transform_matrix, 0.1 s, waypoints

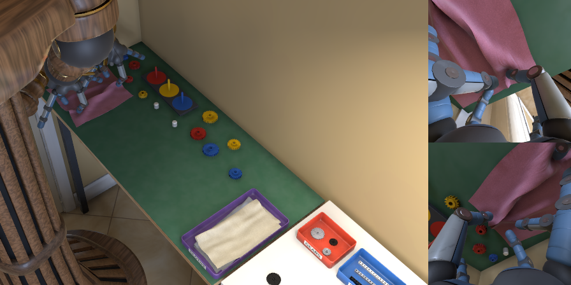R 595 206 823, 0 0 -100, 20 98 0, 47, tips 0 -33 179, 146 0 158, 0 34 179, -146 0 158. L 421 251 799, 1 0 -100, -6 -100 0, 47, tips 0 33 179, 146 0 158, 1 -34 179, -146 0 157. Base. Camera -559 -953 2297, 56 34 -75, 55 -84 3
right matrix: -0.980 0.199 0.003 0.595 0.199 0.980 -0.002 0.206 -0.003 -0.001 -1.000 0.823; gripper: 0.047; thumb: 0.000 -0.033 0.179; index: 0.146 0.000 0.158; middle: 0.000 0.034 0.179; ring: -0.146 0.000 0.158
left matrix: 0.998 -0.056 0.006 0.421 -0.056 -0.998 0.003 0.251 0.005 -0.004 -1.000 0.799; gripper: 0.047; thumb: 0.000 0.033 0.179; index: 0.146 0.000 0.158; middle: 0.001 -0.034 0.179; ring: -0.146 0.000 0.157
base: 0.000 0.000 0.000

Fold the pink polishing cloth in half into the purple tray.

right matrix: -0.980 0.201 0.000 0.595 0.201 0.980 0.000 0.206 0.000 0.000 -1.000 0.823; thumb: 0.000 -0.034 0.179; index: 0.147 0.000 0.157
left matrix: 0.997 -0.071 0.003 0.420 -0.071 -0.997 -0.002 0.248 0.003 0.001 -1.000 0.797; gripper: 0.051; thumb: 0.000 0.036 0.180; index: 0.146 0.000 0.157; middle: 0.000 -0.034 0.178; ring: -0.145 0.000 0.158
base: 0.000 0.000 -0.001
